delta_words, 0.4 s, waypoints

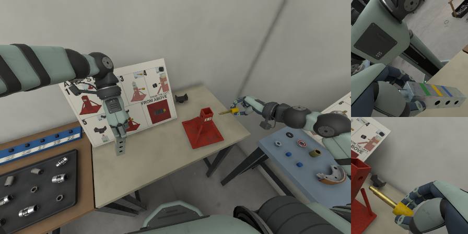R 258 417 380, -45 85 27, -27 -42 87, 15, tips 13 25 104, 20 53 105, 5 53 105, -8 32 49. L -182 362 235, -5 100 -3, -47 0 88, 25, tips 12 -19 104, 20 -56 105, 5 -57 105, -9 -36 47. Base. Camera 553, 0 77 63, 100 0 0

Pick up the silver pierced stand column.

R right 0 tipaway 0 close 15t502518494i499491497m500492497r500500500 L right 81 up 48 away 80 tipaway 4 ccw 24 tipright 5 close 15t504469488i498515495m500514494r500500501 B500500500
